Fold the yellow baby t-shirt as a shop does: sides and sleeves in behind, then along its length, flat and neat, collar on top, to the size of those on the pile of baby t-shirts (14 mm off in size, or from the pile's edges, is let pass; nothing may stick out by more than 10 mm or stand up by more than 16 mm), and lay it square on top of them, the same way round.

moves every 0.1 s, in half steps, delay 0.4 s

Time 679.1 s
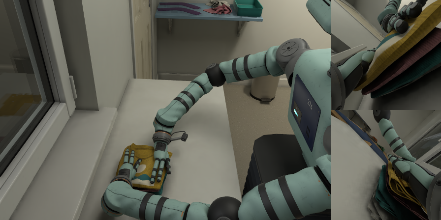C535 R495684412491588454484453413025t546587563i523621581m504629586e551634500 L470684412499588547502547412026t547413563i522379581m503371585e536642347

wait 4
Lt500500501
hold
Rt500500499 Lt500500501
hold
R502488500t501500499 L504486499
R502472500t500501500 L504472499t501501500
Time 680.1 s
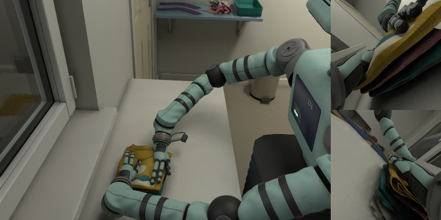C535 R495685413491589454484453413025t546587563i523621581m504629585e551634500 L470685412499588547502547412025t547413562i522379581m503371585e536642347

R504462499 L502464500
R504462499t500500501 L504462499t500500499
R502466500 L504466499500498500500
R502472502e493480505 L504472497t500499500
R503476504t501500500 L505476495502496500500
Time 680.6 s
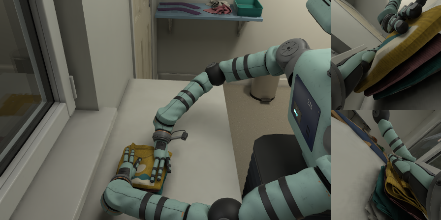C535 R495680413491589454484454413025t547588562i523621581m504629585e550631502 L470680412498588547502547412026t547413563i522379581m503371585e536642345

R505482505 L505480495502494500500e501502482
R508486511500502500500t499500500 L507484493500490500500
R511486516t498501500 L510486488500486500500
R514486522500504500500t497501500 L513486484500480500500
R517488528500506500500t496501500 L517486481500474500500
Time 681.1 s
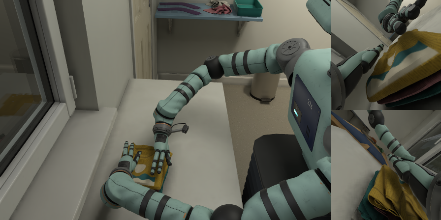C535 R496674414491589454484454413025t548587562i523621581m504629585e549626505 L471674411497588547506547412025t547413562i522379581m503371585e537643341

R519490531500506500500t499500500 L519488479500472500500
R520492533500506500500t502499500 L516490477500470500500
R520492533500506500500 L517492479500468500500
R521492531500506500500 L517494481502468500500
R521496529500504500500 L515494483502470500500
